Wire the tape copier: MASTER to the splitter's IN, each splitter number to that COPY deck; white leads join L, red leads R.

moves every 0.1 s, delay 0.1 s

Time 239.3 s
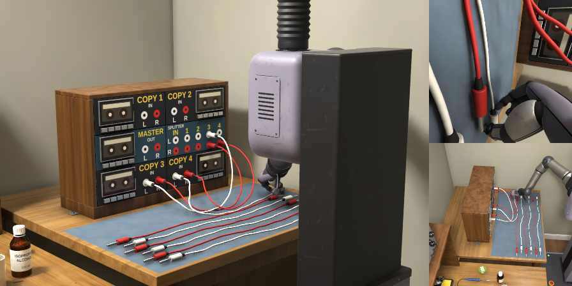C511 R540631731545573551425500566014t512520604i513558605m505537562r491534555e572533679

Rt501503500i500496500
Rt500504500
Rt501504500i501495500
Rt501504500i501494500
Rt501504500i501494500
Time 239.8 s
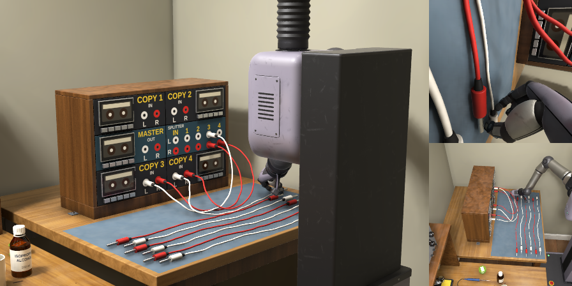C511 R539631731545573552425500566010t512524604i512556606m506537562r491534555e572533679

Ri501493499
Rt500504500i501492499
Rt500504500i501492499
Rt500504500
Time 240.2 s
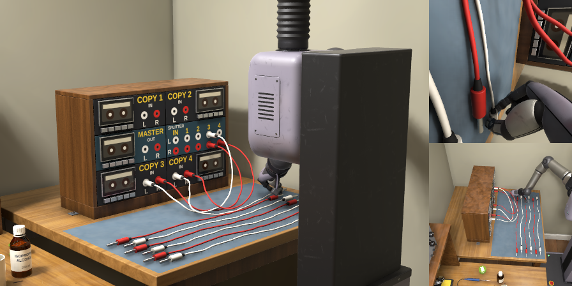C511 R539631731545573552425499566004t512527604i513552606m505537562r491534555e572533679

Rt501504499i502492498
Rt502514495i503482493m500500498r500500498
Rt503523490i505474487m500500497
R501499498t503525489i506473486r500500497
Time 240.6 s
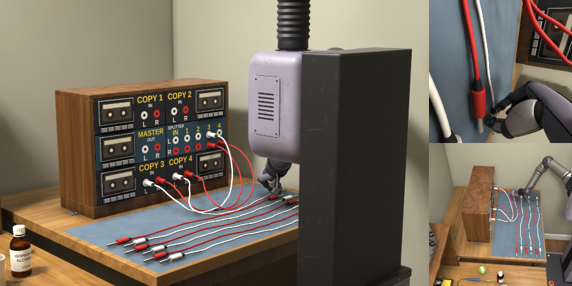C511 R539631731545573552425499566002t513529604i513550606m506537561r491534554e572533679

R501490498t503525489i506472486m500500497e508495498
R499477497499499500500t503525488r500500498e517486495
R494459494500495500500t503523490i505476489m500500497r500500498e526476491
R488447490500489500500t502515494i503483493r500500498e534470486
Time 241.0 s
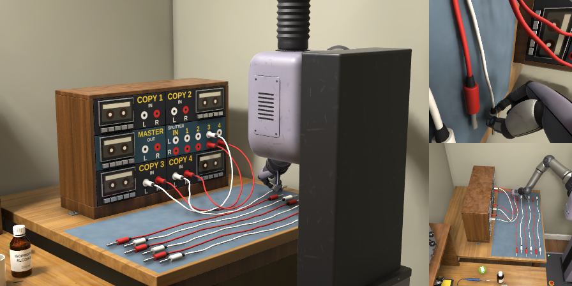C511 R539628731544573551424500565001t513529604i513549606m506537558r491534552e574531679

R484445490500479500500t501511496i502486495m500500497r500500498
R482449491500470500500t501513495i503485494r500501498
R482457494500464500500t501516494i503482493m500500498r500501498
R482462495500461500500t502519493i504480492m500500498r500501498
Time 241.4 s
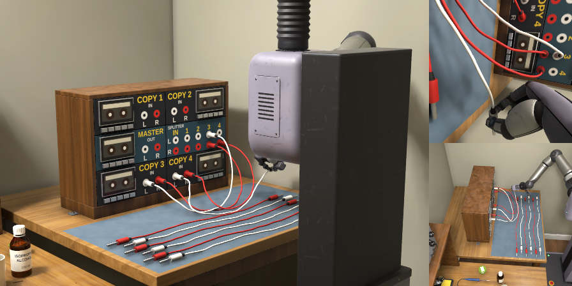C511 R534611728531574560411500546002t513528604i513549606m506537555r491534549e585522674

R482464497500460500500t502522492i504478490
R483465497500460500500t503524490i505475488m500501498r500501499
R484466498500460500500t503526488i505473486m500501499
R485468499500461499500i505473486e522511488
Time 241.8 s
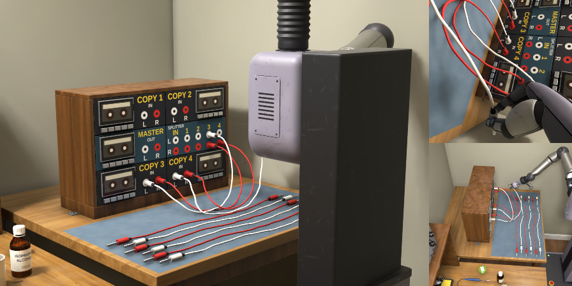C511 R528600728503573568400500504002t512529604i514549606m506538553r491536547e594517667

R484468499500461500500e514514494
R482467500500460500500t504525488e503511501
R479467502500460501500
R478471506500461500500e480508516
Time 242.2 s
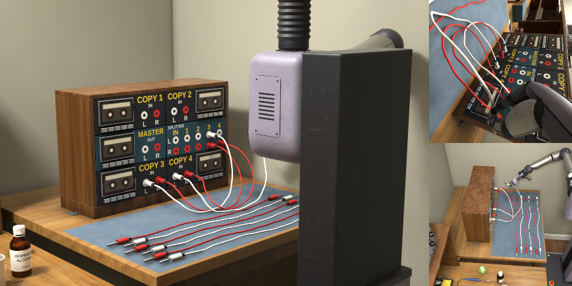C511 R522590728474573563407500462002t512529604i514549606m506538553r491536547e600520665

R476483513500468500500e466503522
R473496519500477500500
R470507520500486501500
R472513519t503520492i504478490
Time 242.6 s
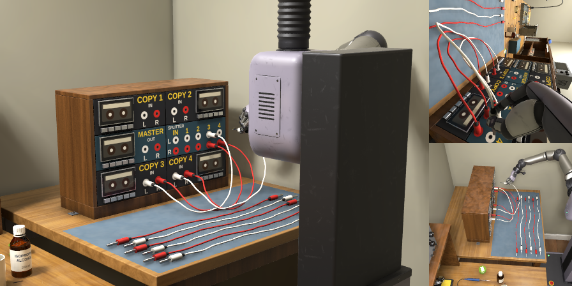C511 R514585732456574551425501434002t512529604i514549606m506538553r491536547e591521671

R480512513t502512496i502485494r500501499
Ri502486495
Ri502487495
hold
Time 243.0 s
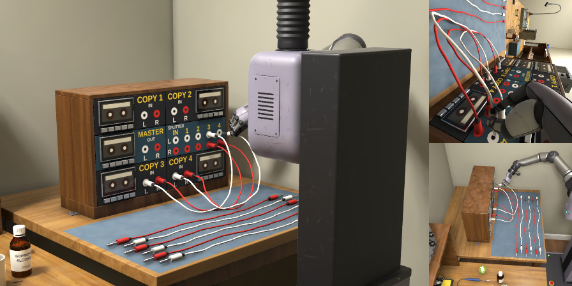C511 R508588737453573549428500431003t513528604i513549606m506538553r491537546e580523676

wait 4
R500500498
hold
hold
hold
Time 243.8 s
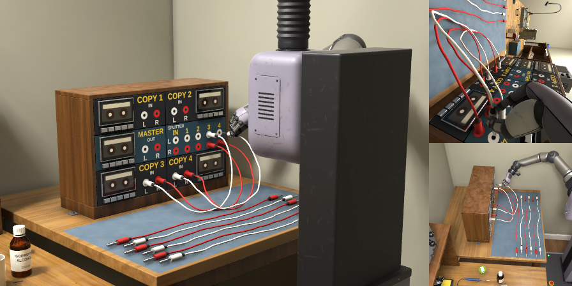C511 R508588737453573549428500431003t513528604i513549606m506538553r491537546e580524676

R497499503499500499500
R494499506498500499500
R489498510498500499500
R487498511498500499500
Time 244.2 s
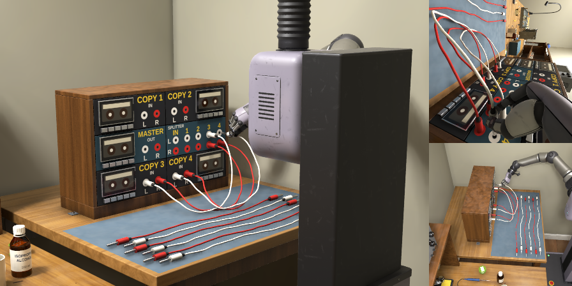C511 R507588738453574548428500431003t513528604i513549606m506538553r491537546e578524677

R486498512
R488499511
R491499508
Rt501514496i502486495
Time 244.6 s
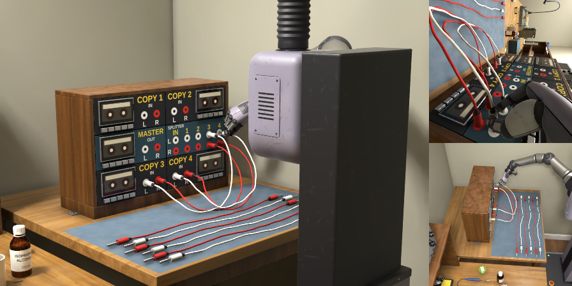C511 R503588742454575547428499431003t514528604i513549606m506538553r491537546e571525679

Rt501517494i503483493
Rt502520493i504481492
Rt502522491i504478490
Rt502524490i505476489
R499499500t501513496i502487496
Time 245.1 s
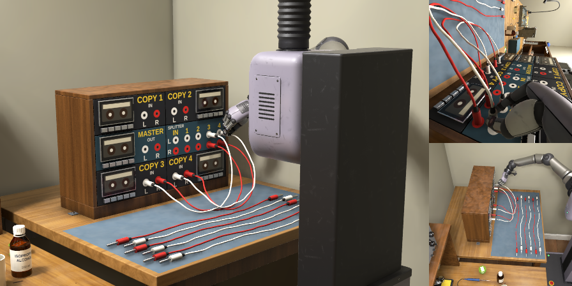C511 R503588742454575547428499431002t514529604i513549606m506538553r491537546e569526679

R500499499t500499500i499500500
R500499498t500498500i500502500
R501499498t500497500i500502500
R504500495t500497500i500503500
R508500490
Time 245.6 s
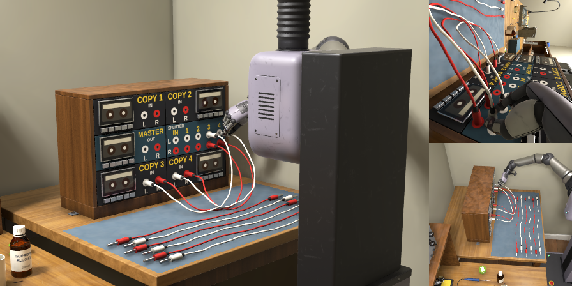C511 R503588742454575547428499431006t514526605i513551606m506538553r491537546e570525679

R509500487t500499500i499503500m500500501r500499501
R507500490i499502499m500498503r500499504
Rt499500500i500501499m500497505r500499504
Rm500499504r500499504
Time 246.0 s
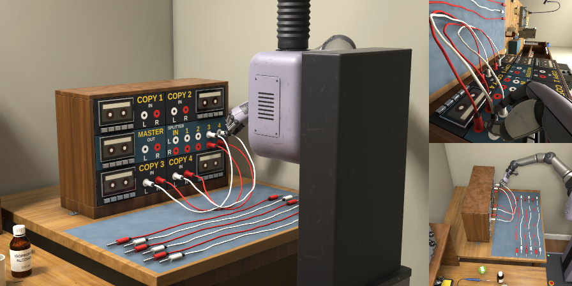C511 R505589740454575547428499431009t514524605i512554606m506537554r491536548e574524678

Rm500500503r500499504
R500499498r500499504
Rm500500502r500499504
Rr500499502
